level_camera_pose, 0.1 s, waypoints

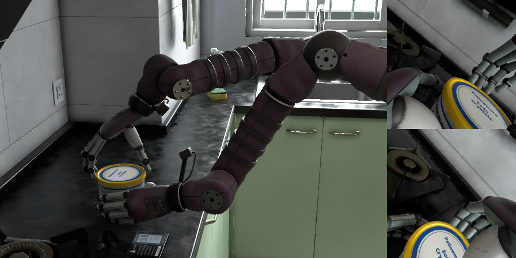R -174 495 1161, -1 100 -2, -97 -2 -25, 112, tips 15 -23 138, 21 104 140, 4 104 140, -12 98 136, -27 99 121. L -170 548 1153, -56 31 77, 81 0 58, 100, tips 15 19 139, 21 -96 141, 4 -95 142, -12 -94 137, -28 -93 121. Camera 611, 0 32 95, 100 1 0
R456624540499600498403498475112t500500500i500500500m500500500r500500500l500500500 L457637538444531577581500558100t500500500i500500500m500500500r500500500l500500500

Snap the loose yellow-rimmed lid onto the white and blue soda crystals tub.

R457626540499600497403498475095t502543507i499477501m500487500r500495500 L457637538445531577582500558085t498484504i499516500m500508500r500504500
